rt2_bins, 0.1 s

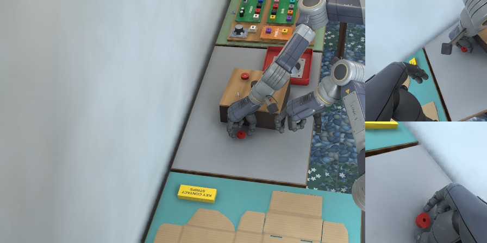R 584 38 16, 0 0 -100, 97 25 0, 23, tips 14 20 124, 15 73 125, 7 43 74, -10 41 66, -21 39 59. L 401 185 191, 0 0 -100, -100 0 0, 84, tips 15 3 125, 24 -96 125, 7 -96 125, -10 -40 66, -21 -39 59. Base. Camera 424 1342 1288, 19 -71 -67, -98 -17 -10

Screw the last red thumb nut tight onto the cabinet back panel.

0 128 128 128 128 128 128 210 128 128 128 128 127 128 128 128 128 128 128 128 128 128 128 128 128 128 128 128 128 32 128 128 128 128 128 128 128 128 128 128 128 128 128 128 128 128 128 128
